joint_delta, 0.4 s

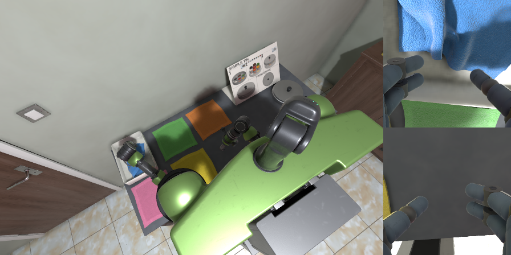R joints -7 -24 139 41 -104 111, 288 -123 882, 0 0 -100, 0 -100 0, 43, tips 0 -30 145, 12 29 146, -12 29 146. L joints 23 11 105 15 -78 159, 549 391 885, 0 0 -100, 100 0 0, 52, tips 0 35 146, 12 -34 147, -12 -34 147. Torso joints 614. Base. Camera -17 188 1980, 44 -15 -89, -50 -86 -10

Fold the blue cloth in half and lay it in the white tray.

R500500500500500500499t500499500i500500500 L520478480515536470492t500496500i500504500m500504500 B500500500
